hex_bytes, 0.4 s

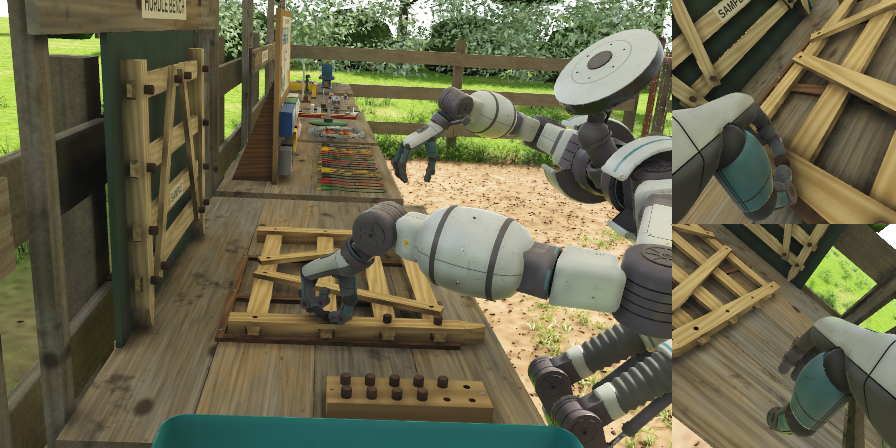R 267 429 1970, 1 100 0, -98 1 -19, 52, tips 21 22 153, 30 94 155, 5 94 155. L 5 551 1175, -3 100 1, 85 3 -53, 6, tips 24 -39 133, 27 -74 136, 9 -55 81. Base. Camera 588, 1 29 96, 100 -5 0

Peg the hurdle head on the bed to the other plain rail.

80080080080080080090D800800800800800800800800800800800800800800800E5A7FD8478037F17AA80580080D834800800800
